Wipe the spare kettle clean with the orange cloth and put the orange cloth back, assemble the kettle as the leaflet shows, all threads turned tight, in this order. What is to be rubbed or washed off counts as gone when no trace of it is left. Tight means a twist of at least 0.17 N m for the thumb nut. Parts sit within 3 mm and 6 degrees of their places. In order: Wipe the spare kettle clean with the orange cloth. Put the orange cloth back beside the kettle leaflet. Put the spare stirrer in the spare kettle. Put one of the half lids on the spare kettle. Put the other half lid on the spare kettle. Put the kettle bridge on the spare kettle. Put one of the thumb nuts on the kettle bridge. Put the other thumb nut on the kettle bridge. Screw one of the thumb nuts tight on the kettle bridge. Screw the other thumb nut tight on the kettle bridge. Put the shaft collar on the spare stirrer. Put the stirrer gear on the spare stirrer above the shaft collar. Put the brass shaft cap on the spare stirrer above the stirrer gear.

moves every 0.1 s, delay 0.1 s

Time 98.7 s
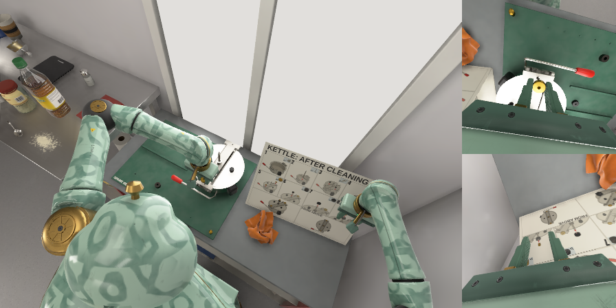C559 R600705307500600501413500550038e596654234 L478710346501600500414500551023e410634361

hold
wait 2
L498507499
L497513498
L497513498
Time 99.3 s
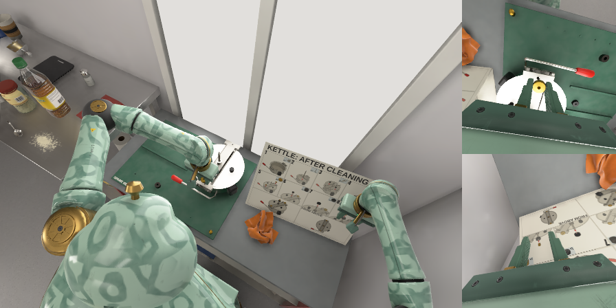C559 R600705307500600501413500550038e596654234 L478713346500600500414500551023e410635361

L499510499
L500508500
L500506500
hold
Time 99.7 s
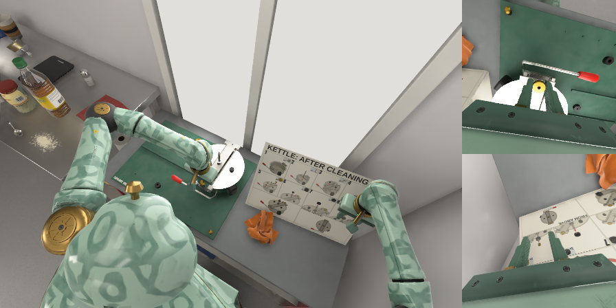C559 R600705307500600501413500550038e595654234 L478716346500600500414500551023e410637361

hold
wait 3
L499501500
L499498499
L499497499
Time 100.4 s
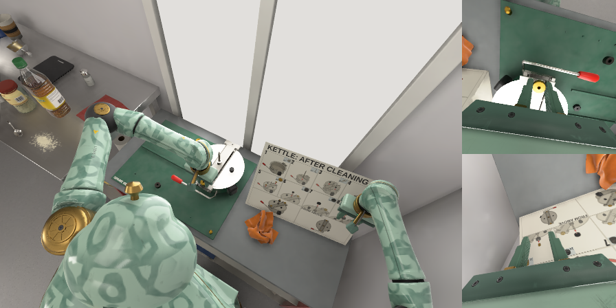C559 R600706307500600501413500550038e596654234 L478716346501600500414500551023e410637361

hold
hold
hold
hold
L504497497
